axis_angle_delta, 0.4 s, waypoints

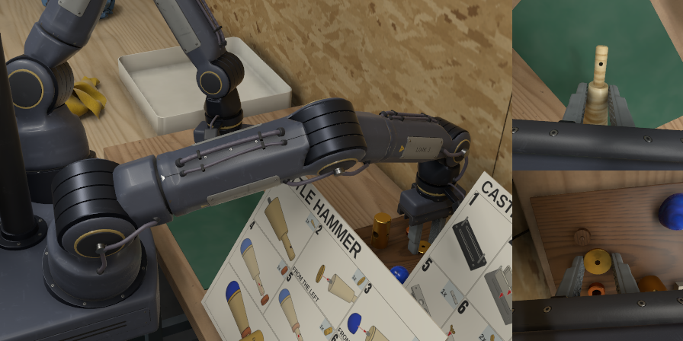R 654 -210 22, 0 0 -100, -100 1 0, 35. L 365 26 84, 3 -12 -99, -74 66 -10, 26. Base. Camera -95 -1051 917, 36 75 -56, 91 -42 2

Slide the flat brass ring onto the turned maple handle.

right position: -1.8 1.4 4.9; rotation: 0.27 0.43 -0.86 6.8; gripper: 2.5
left position: 0.8 0.7 0.7; rotation: -0.22 -0.28 -0.94 22.7; gripper: 0.0
base: 0.0 0.0 0.0
